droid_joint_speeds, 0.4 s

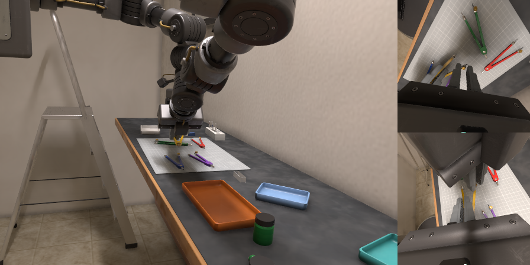R joints 79 30 -115 109 -14 -15 -102, 487 -8 61, 21 72 -67, 96 -27 0, 5. L joints 90 1 -108 79 -72 3 95, 531 23 67, 0 -1 -100, 96 28 0, 14. Torso joints 767. Base. Camera 105 -786 257, 50 84 -21, 87 -50 6

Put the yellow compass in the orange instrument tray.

[0.01, 0.00, 0.00, 0.01, -0.01, 0.00, 0.01, 1.00, -0.01, 0.01, 0.04, 0.01, -0.04, -0.02, 1.56, 0.87, -0.006, 0.000, 0.000, 0.000]
